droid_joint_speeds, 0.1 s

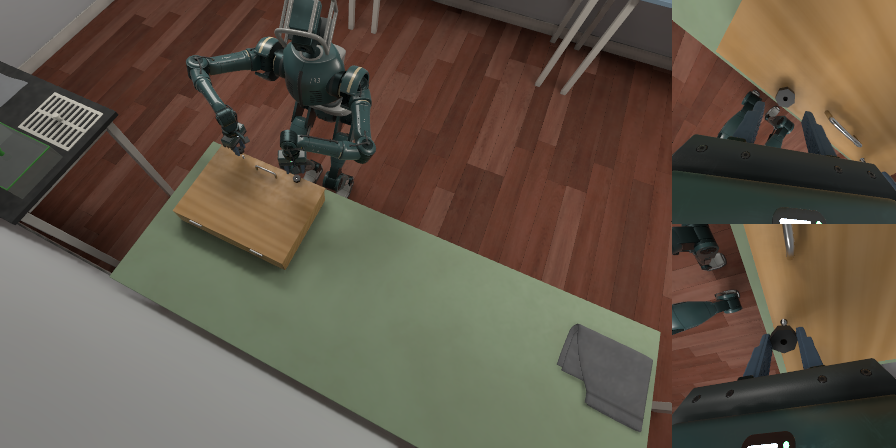R joints 108 37 -100 98 -75 89 -30, 467 -150 953, 0 0 -100, 100 0 0, 34. L joints 88 32 -68 95 90 -111 -89, 468 134 975, -1 -1 -100, 47 -88 0, 53. Torso joints 307. Base. Camera 1111 656 2235, -36 -19 -91, -44 90 -1

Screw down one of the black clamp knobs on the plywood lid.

[-0.01, 0.00, -0.01, 0.01, -0.01, -0.01, 0.00, 0.74, 0.48, 0.14, -0.29, 0.03, 0.43, 0.07, 0.03, 0.52, 0.008, 0.000, 0.000, 0.00]
